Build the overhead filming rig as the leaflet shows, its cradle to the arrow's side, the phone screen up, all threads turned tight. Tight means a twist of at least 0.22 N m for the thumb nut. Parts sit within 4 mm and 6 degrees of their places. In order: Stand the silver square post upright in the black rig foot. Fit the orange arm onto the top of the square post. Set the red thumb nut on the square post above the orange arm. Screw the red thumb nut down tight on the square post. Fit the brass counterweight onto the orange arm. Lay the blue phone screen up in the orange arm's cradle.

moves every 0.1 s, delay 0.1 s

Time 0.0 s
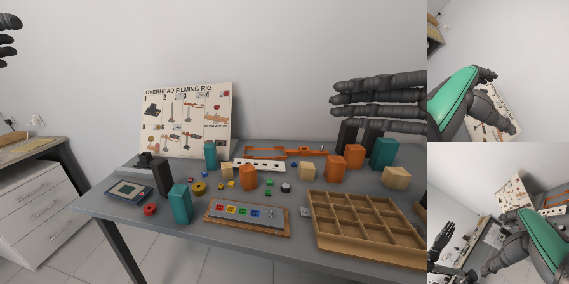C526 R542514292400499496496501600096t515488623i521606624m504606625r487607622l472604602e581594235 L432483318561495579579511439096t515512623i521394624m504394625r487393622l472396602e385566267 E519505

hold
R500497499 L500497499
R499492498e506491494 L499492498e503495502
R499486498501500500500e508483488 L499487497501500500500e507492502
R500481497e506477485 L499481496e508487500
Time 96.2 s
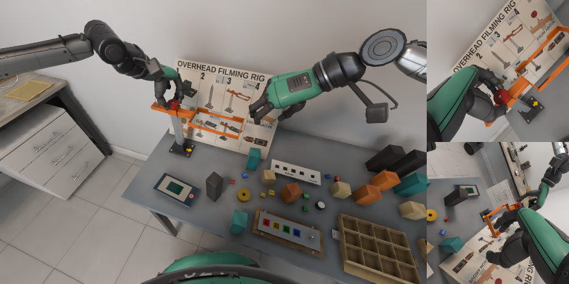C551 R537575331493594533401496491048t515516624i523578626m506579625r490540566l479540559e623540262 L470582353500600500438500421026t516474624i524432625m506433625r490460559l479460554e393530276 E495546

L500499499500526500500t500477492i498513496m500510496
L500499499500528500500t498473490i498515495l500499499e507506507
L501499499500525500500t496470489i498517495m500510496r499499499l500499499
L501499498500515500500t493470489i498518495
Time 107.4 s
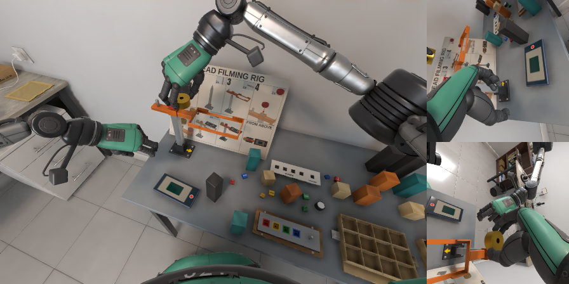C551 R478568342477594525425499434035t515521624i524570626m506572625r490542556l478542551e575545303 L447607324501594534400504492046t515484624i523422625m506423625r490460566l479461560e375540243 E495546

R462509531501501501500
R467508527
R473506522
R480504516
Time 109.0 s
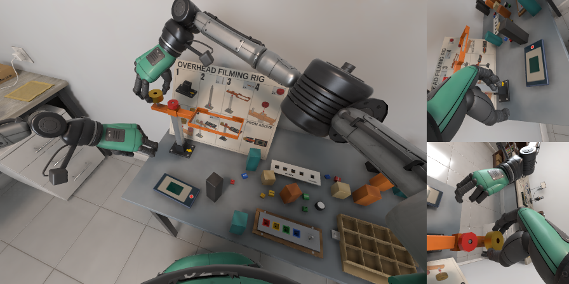C551 R458577357476594525424498436035t515521624i524570626m506572625r490542556l478542551e543542306 L447607324501594534400504492046t515484624i523422625m506423625r490460566l479461560e375540243 E495546

R500504499
R500504499
R500502500
hold
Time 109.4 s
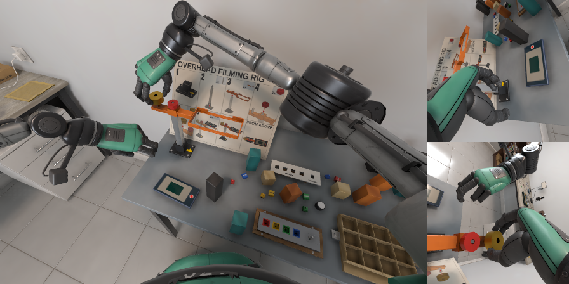C551 R458579358476594525424498436035t515521624i524570626m506572625r490542556l478542551e543543305 L447607324501594534400504492046t515484624i523422625m506423625r490460566l479461560e375540243 E495546

hold
hold
R499502500
R498506500
R497509500
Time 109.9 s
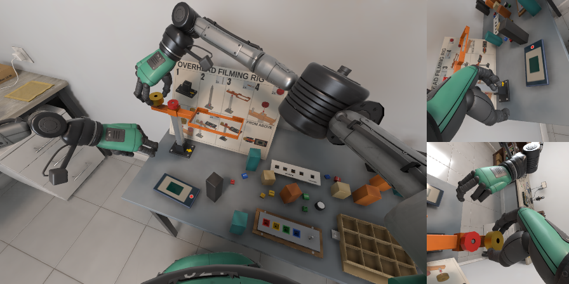C551 R457580358476594525424498436035t515521624i524570626m506572625r490542556l478542551e543543305 L447607324501594534400504492046t515484624i523422625m506423625r490460566l479461560e375540243 E495546

R496508500
R497506501
R498505501t500510498i499495499m500494498
Rt500503500i500498500m500498500
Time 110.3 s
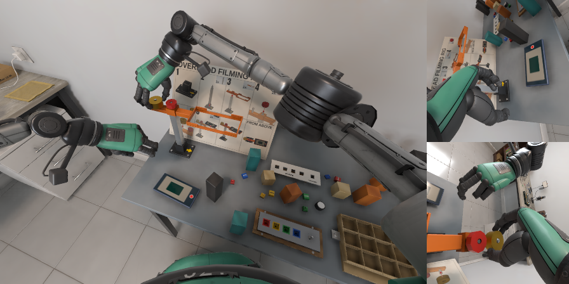C551 R456583358477594525424498435035t515521624i524570626m506572625r490542556l478542551e541545305 L447607324501594534400504492046t515484624i523422625m506423625r490460566l479461560e375540243 E495546

Rt500499500i500501500m500501500
Rt500499500i500501500
Rt500499500i500502500m500502500
Rt500498500i500503500m500503500
Rt500496500i500506500m500505500r500499501l500499501
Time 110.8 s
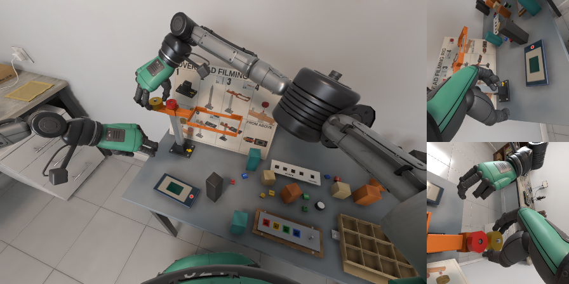C551 R456584358476594525424498435039t515518624i524572626m506573626r490542556l478542551e540545305 L447607324501594534400504492046t515484624i523422625m506423625r490460566l479461560e375540243 E495546

Ri500506500m500504500r500497503l500499504
Rt500499500r500499506l500499503
Ri500501500r500499505l501499506
hold
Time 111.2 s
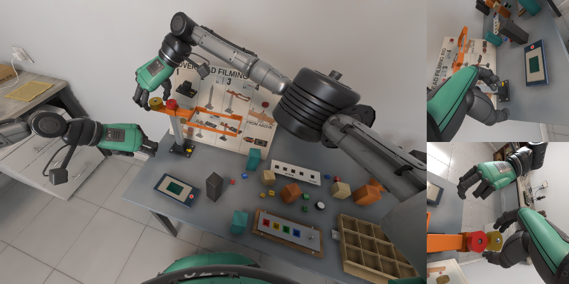C551 R456584358476594525424498436048t515515624i524578626m506578626r490540559l478540554e540545305 L447607324501594534400504492046t515484624i523422625m506423625r490460566l479461560e375540243 E495546

Rr500500502
Rr500500502l500500502
Rr500500502
Rr500500502
R500499499t500498500i500502500m500502500r500500502l500499501 L501500500500499500500t500503500i500497500m500497500
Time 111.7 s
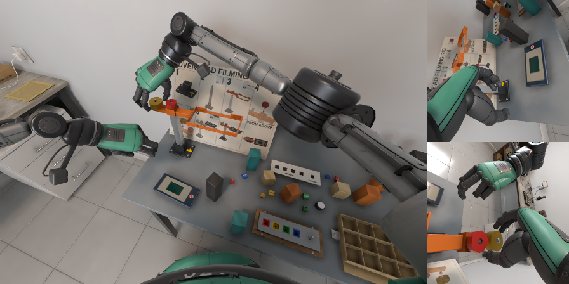C551 R456584358476594525424498436047t515516624i524578626m506578626r490540564l479540559e540545305 L447607324501594534400504492046t515484624i523422625m506423625r490460566l479461560e375540243 E495546

R501494499t500494500i500506500m500506500 L509503501498495499500t500509500i500492500m500491500
R502489500t500494500 L519507503496490497500t500514500i500487500m500486500
R506481500500501500500 L526511505495484495500t500517500i500484500m500484500
R513474500499504500500e518489505 L529512506493479494500t500512500
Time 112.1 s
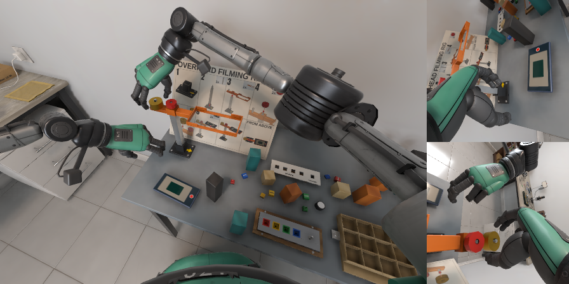C551 R457580358477594525423498436058t515511624i524583626m506583626r490540566l478539560e541544305 L452609325500595530402506481067t515494625i524412626m506412625r490460566l479461560e376541246 E495546

R524470501499507500500 L527511505492476494500
R533470502499508500500 L523509502492474494500
R542472503499510500500 L517508496491472494500
R547476504499511499500 L512509491491472495500
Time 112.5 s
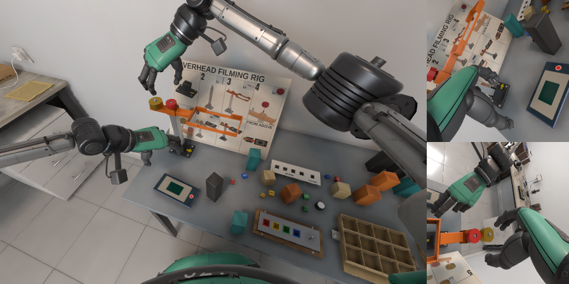C551 R468568359479594527417498444059t515510624i524584626m506584626r490540566l478539560e553540307 L463614325500598518416509447085t515503625i524403625m506404625r490460566l479461560e379545253 E495546

R550479504499511499500 L510511484492474497500
R550480505499510500500e542494493 L509512479492475498500
R551482505499510500500e540493491 L509513477493478498500
R551482505500510500500e538494489 L509513477495483499500
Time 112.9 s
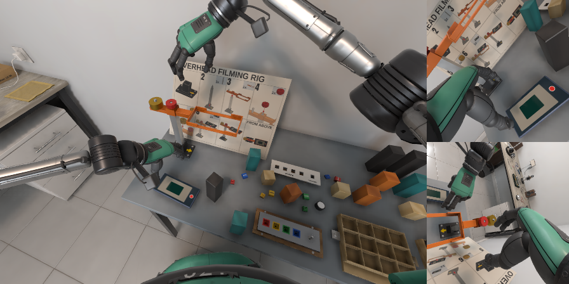C551 R490559361484594529409497458059t515510624i524584626m506584626r490540566l478539560e572539305 L467619318500600505442504418085t515503625i524403625m506404625r490460566l479461560e381551254 E495546

R551483505500510500500 L508512480496488500500
R551484506500510499500 L506508485497492500500
R550485506500510499500 L503504492499496500500
R548486505500510500500
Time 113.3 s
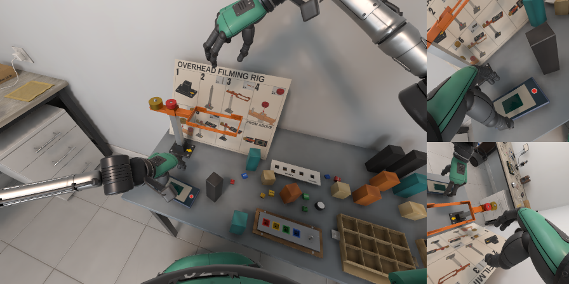C551 R513552363489594532404498473059t515510624i524584626m506584626r490540566l478539560e588537300 L470623310500600500457500410085t515503625i524403625m506404625r490460566l479461560e382556254 E495546

R542487504500510500500
R536489503500510500500e520493487
R527491503500508500500
R519493502501506500500
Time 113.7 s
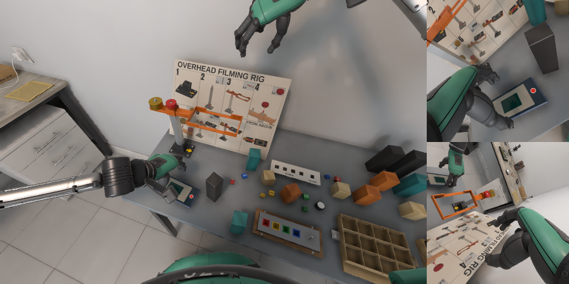C551 R530546365493594533401497488059t515510624i524584626m506584626r490540566l478539560e598536293 L470624310500600500457500410085t515503625i524403625m506403625r490460566l479461560e382557254 E495546

R509497501 L500500500
hold
hold
hold
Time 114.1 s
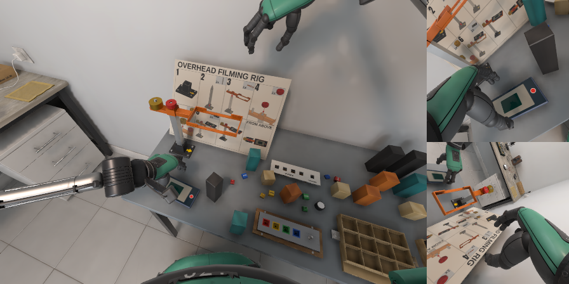C551 R534545366494594534400497491059t515510624i524584626m506584626r490540566l478539560e601535291 L470624310500600500457500410085t515503625i524403625m506404625r490460566l479461560e382557254 E495546

R500499500
hold
L501503499
L502509497
L502516496499501500500
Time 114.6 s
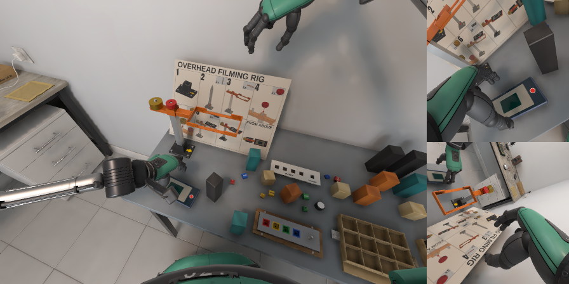C551 R534545366494594534400497491059t515510624i524584626m506584626r490540566l478539560e601535291 L471625310500600500457500410085t515503625i524403625m506403625r490460566l479461560e383557254 E495546

L502520497
L501520498
L500517499
L500512500
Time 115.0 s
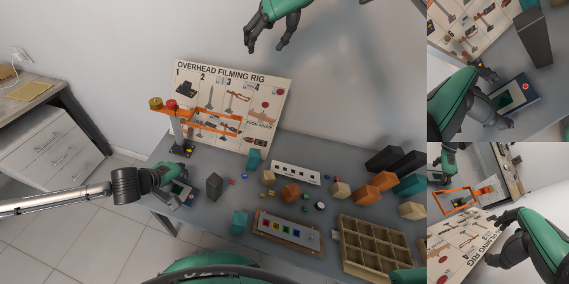C551 R534545366494594534400497491059t515510624i524584626m506584626r490540566l478539560e601535291 L471633308500600499456499410085t515503625i524403625m506404625r490460566l479461560e384561254 E495546

L500508500
L500505499
hold
L500500500
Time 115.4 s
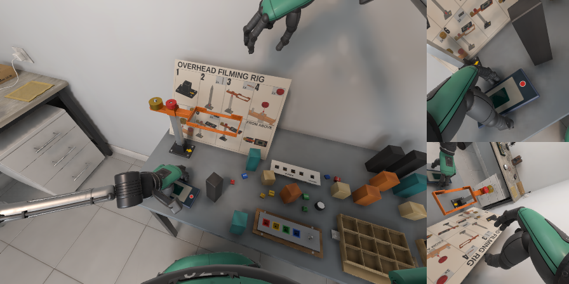C551 R534545366494594534400497491059t515510624i524584626m506584626r490540566l478539560e601535291 L471636308500600499456499410085t515503625i524403625m506403625r490460566l479461560e385562254 E495546

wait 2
Lt500496500i500505500m500505500
hold
Lt500496500i500505500m500505500
Lt500496500i500505500m500505500
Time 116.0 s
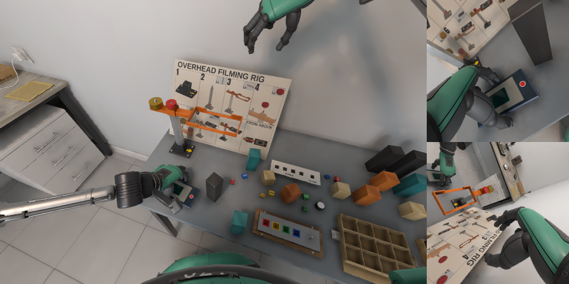C551 R534545366494594534400497491059t515510624i524584626m506584626r490540566l478539560e601535291 L471636308500600499456499410077t515500625i523408625m506408625r490460566l479461560e385562254 E495546

Lt500496500i500505500m500505500
Lt500496500i500505500m500505500
Lt500496500i500505500m500505500
Lt500499500i500501500m500501500
Lt500490500i500504500m500504499r500500499l500500499
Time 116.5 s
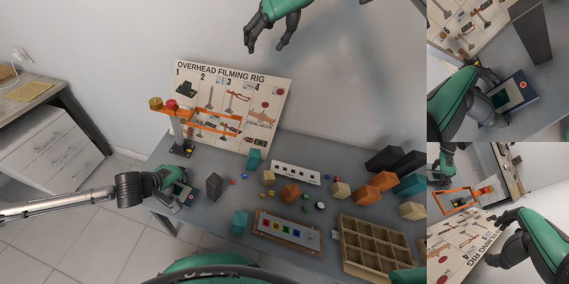C551 R534545366494594534400497491059t515510624i524584626m506584626r490540566l478539560e601535291 L471636308500600499456499410068t515496625i524414625m506413625r490460566l479461560e385562254 E495546

Lt501478499i499510500m500509499r500500497l501500497
Lt501469497i499514500m500514498
Li499514499r500500497l501499497
Lt502470496i499516498m499516497r500500497l501500497
Lr500500497
